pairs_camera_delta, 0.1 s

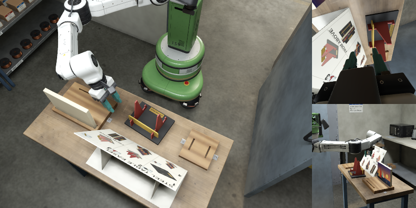R -171 2 994, 32 62 71, 53 -74 41, 42. Base. Camera 1090, -1 -50 -87

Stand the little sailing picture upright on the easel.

position x=-56 y=-10 z=+4 rotation rx=-2.7 ry=+3.2 rz=-3.0 grip=+6 | base forward=+0 left=+0 turn_left=+0.0
